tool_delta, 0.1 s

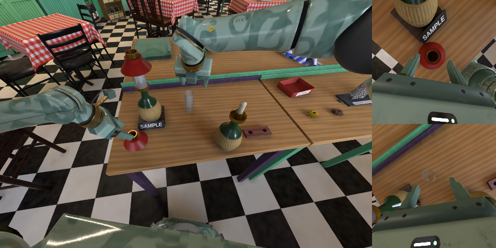R 32 303 432, 10 88 46, 98 -1 -20, 75. L -232 409 281, 31 91 27, 65 0 -76, 68. Camera 506, 0 80 61, 100 0 0

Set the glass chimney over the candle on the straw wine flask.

R501481543502507498500 L500500500500500500500
